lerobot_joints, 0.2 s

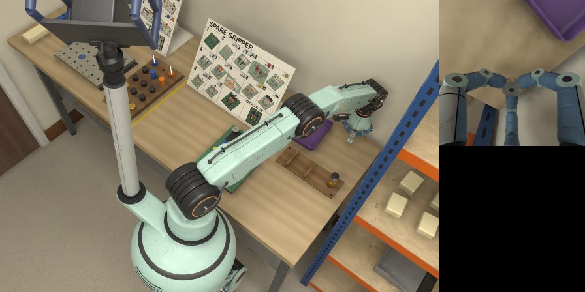R joints 17 67 40 2 65 -29, 652 -201 38, 1 0 -100, 98 19 1, 20, tips 0 -18 131, 16 9 130, -16 9 131. Torso joints 286. Base. Camera -372 -378 1322, 43 35 -83, 64 -77 0
{"j1.pos": 16.7, "j2.pos": 67.0, "j3.pos": 40.4, "j4.pos": 2.4, "j5.pos": 65.1, "j6.pos": -28.5, "grip.pos": 14, "thumb_x.pos": 0.0, "thumb_y.pos": -18.1, "thumb_z.pos": 131.1, "index_x.pos": 16.0, "index_y.pos": 8.8, "index_z.pos": 130.5, "middle_x.pos": -15.5, "middle_y.pos": 8.7, "middle_z.pos": 130.7, "t1.pos": 286.5, "forward.pos": 0.0, "left.pos": 0.0, "turn_left.pos": 0.0}

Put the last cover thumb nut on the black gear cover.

{"j1.pos": 15.2, "j2.pos": 56.4, "j3.pos": 58.0, "j4.pos": 2.0, "j5.pos": 58.2, "j6.pos": -46.1, "grip.pos": 4, "thumb_x.pos": 0.0, "thumb_y.pos": -10.2, "thumb_z.pos": 126.6, "index_x.pos": 5.1, "index_y.pos": 3.0, "index_z.pos": 123.9, "middle_x.pos": -4.8, "middle_y.pos": 2.7, "middle_z.pos": 124.1, "t1.pos": 286.5, "forward.pos": 0.0, "left.pos": 0.1, "turn_left.pos": 0.0}
